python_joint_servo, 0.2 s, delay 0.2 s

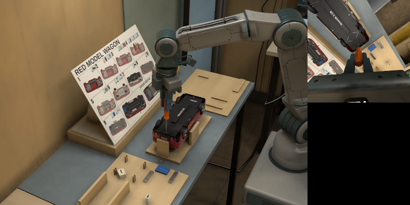R joints -51 12 -24 92 5 76 150, 455 241 215, 0 1 -100, -84 55 0, 17. Torso joints 368. Camera -48 1219 983, 40 -72 -57, -88 -48 -2
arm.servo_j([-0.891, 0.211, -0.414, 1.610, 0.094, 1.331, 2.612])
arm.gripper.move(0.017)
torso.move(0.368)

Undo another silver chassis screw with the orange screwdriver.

arm.servo_j([-0.890, 0.211, -0.412, 1.612, 0.094, 1.328, 2.611])
arm.gripper.move(0.000)
